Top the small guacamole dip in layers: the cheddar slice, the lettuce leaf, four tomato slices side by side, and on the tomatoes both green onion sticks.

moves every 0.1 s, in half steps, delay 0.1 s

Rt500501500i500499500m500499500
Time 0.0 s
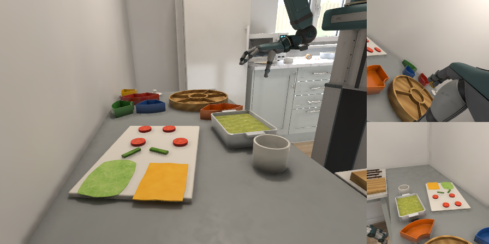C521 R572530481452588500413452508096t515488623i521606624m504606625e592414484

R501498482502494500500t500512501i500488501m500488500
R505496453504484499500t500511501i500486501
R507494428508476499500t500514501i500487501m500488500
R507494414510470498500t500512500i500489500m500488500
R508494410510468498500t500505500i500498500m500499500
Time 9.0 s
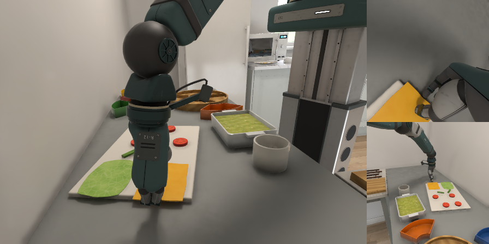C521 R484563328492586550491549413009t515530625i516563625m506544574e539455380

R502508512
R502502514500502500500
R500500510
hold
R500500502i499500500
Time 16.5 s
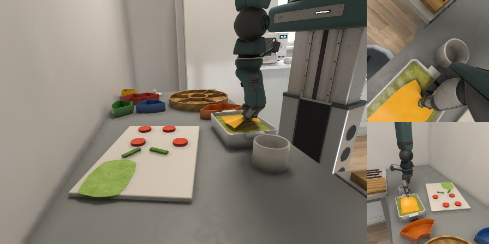C521 R540551393491580560512560421000t515544625i516559626m507544566e546404392

R502520488
R501510494
hold
R500500500
hold
Ri501493498
Rt500502499i501496499m500500502
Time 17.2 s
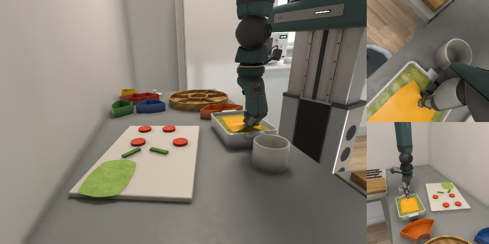C521 R541555391491580560512560421000t515544625i516559626m507544566e545408389

Rt500493500i500501500m500498504
Rt500487499i500505499m500498505
Rt499486499
Rt499491500i499504500m500500502
Rt500496500m500501502
hold
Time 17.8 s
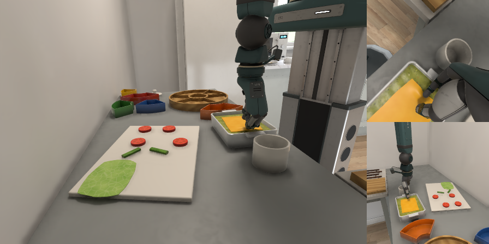C521 R541555391491580560512560421008t515530624i516563625m507542572e545408389

hold
R500498498m500501502
R501498496500498500500
R501496492
R502494488500496500500
R504490485500494500500
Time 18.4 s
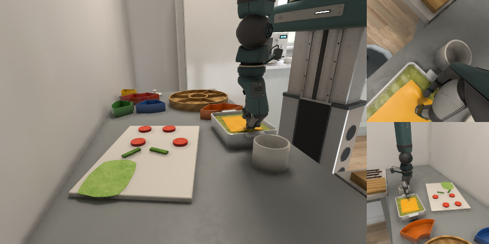C521 R541555390491580560513560421009t515530624i515564625m507544574e546408389

R504488483500494500500
R503482481500496500500
R503474481500496500500
R502464488500496500500
R498456488
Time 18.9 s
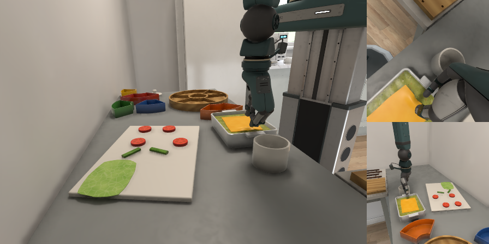C521 R542550385488580559516560422009t515530624i515564625m507544575e550404388

R479452479500502500500
R456454466498506500500
R434468453498508502500
R422484443498510502500
R418504440498512502500
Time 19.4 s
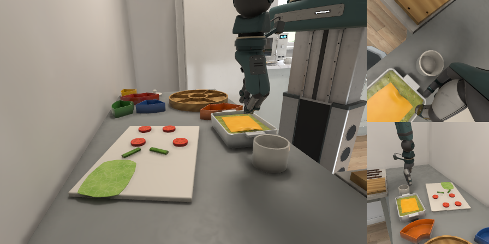C521 R533539377488580558514560421009t515530624i515564625m507544575e553397392

R418520440496510503500
R418526440496510503500
R418526440496510503500
R418524442496508503500
R418524440496508503500
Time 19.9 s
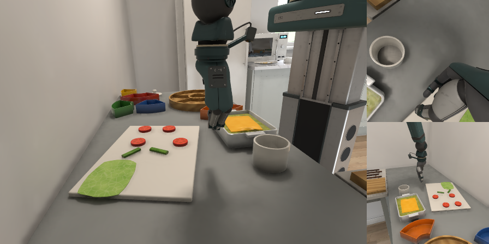C521 R511543361493581558504558419009t515530624i515564625m507544575e545410388

R418526440496508503500
R418526442497506505500
R422530443497506505500
R429532448496506503500
R441530456496506503500
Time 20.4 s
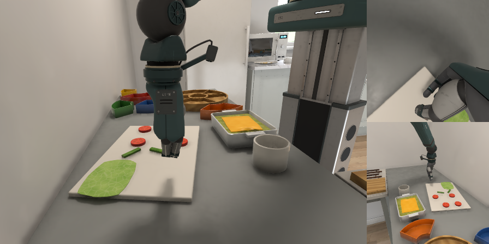C521 R491549346496582557498557418009t515530624i515564625m507544575e537433384

R454526467
R477514483
R493504495498500502500
hold
hold
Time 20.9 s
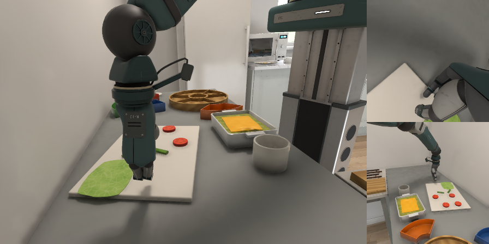C521 R479556338497583556494556417009t515530624i515564625m507544575e536451384

B504500499
B517500496
B532500493
B544500491
B548500490
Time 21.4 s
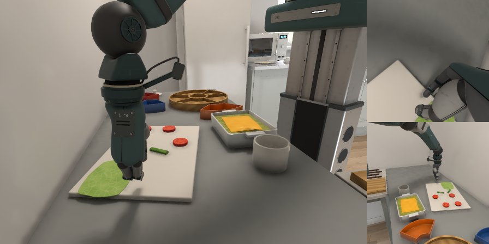C521 R473555336496583555493555417009t515530624i515564625m507544575e529450381

B543500490
B531500492
B514500496
hold
hold
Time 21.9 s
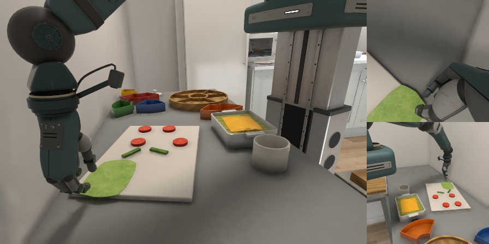C521 R451556331499583556491555417009t515530624i515564625m507544575e510450375

hold
hold
hold
hold
R502514502
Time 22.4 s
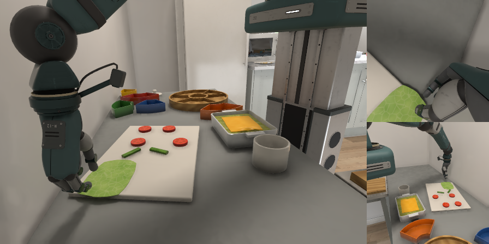C521 R452556331499583556491555417009t515530624i515564625m507544575e511450375

R502530502
R502536500
R502534502
R503528504
R501520506
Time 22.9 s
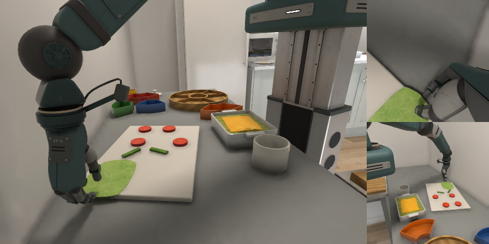C521 R453563331499583556491555417009t515530624i515564625m507544575e511457375

R502512512
R502504514500502500500
R502498510
hold
hold
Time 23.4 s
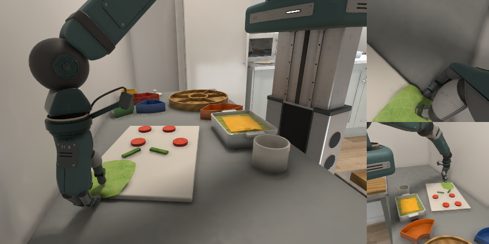C521 R454565334499583556490555417010t515530624i515565626m507544575e510457376

hold
R500498500t500505500i501494500
R500496500
R500494498t500505500i501493500
R500494500t500504500i500496499
R498494500t500504500
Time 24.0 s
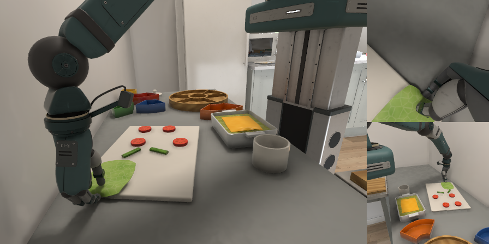C521 R454565333499583556490555417004t515534624i515563627m507544575e510456376

R498494502t500504500i500498499
Rt499504500
Rt500504500
Rt500504500
R502500498t500505500
